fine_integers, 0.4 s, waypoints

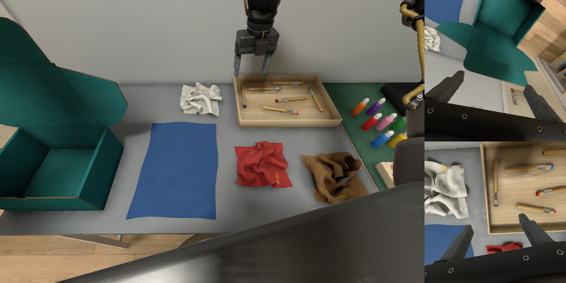R 600 -267 167, 0 0 -100, -6 -100 0, 85. L 470 287 466, 40 13 -91, -3 99 13, 110. Base. Head -14 55. Camera 120 -17 513, 56 -14 -82, -24 -97 0
59988,-26713,16658,-31402,882,25,8453,47013,28661,46599,21,27180,1816,11000,0,0,0,-2435,9610

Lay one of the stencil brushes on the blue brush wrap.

65360,-28707,9732,-31167,3941,-38,2573,47058,28672,46575,21,27185,1814,11000,-1,0,5,-2433,9609
